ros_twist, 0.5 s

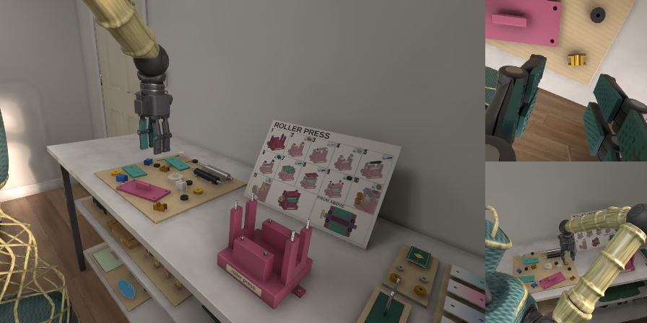R 615 -103 211, -1 0 -100, 62 -79 -1, 49. Base. Camera 634 -856 442, 30 89 -35, 95 -29 7

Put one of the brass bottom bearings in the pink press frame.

twist: {linear: {x: 0.007, y: -0.054, z: -0.224}, angular: {x: 0.00, y: 0.00, z: 0.59}}
gripper: {position: 0.049}
cmd_vel: {linear: {x: 0.000, y: 0.000}, angular: {z: 0.000}}
